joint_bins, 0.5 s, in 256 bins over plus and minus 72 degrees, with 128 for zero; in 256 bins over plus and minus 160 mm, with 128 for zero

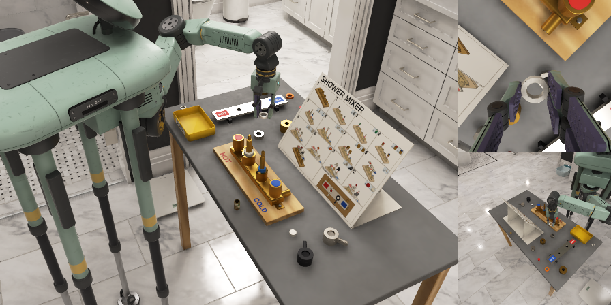R joints -38 107 73 118 67 96 74, 589 -170 141, 1 0 -100, -38 93 -1, 30. Torso joints 617. Base. Camera -396 -980 1022, 55 54 -64, 70 -71 0

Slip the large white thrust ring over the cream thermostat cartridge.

141 135 109 137 110 133 130 56 128 128 128 128
